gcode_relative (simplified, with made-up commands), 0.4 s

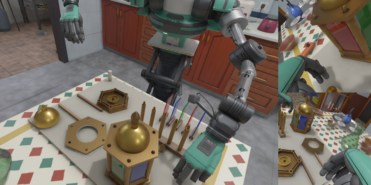R 453 -312 246, -2 27 -96, 89 44 10, 30, tips 15 24 124, 21 69 126, 4 69 125, -12 70 122, -28 72 109. L 713 254 64, 0 -2 -100, -93 36 -1, 48, tips 15 -15 125, 24 -78 125, 6 -78 125, -10 -40 66, -21 -39 59. Base. Camera 1015 194 515, -75 -28 -60, -41 91 10

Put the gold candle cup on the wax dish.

T1 G91 G1 X0.0 Y0.0 Z0.0 A0.0 B0.0 C0.0 S29.7
T2 G91 G1 X-0.3 Y-1.3 Z-19.4 A0.2 B-0.1 C0.0 S34.4
T2 M100 (thumb) 0.1 -3.4 0.0
T2 M100 (index) 0.0 5.6 0.0
T2 M100 (middle) 0.0 5.6 0.0
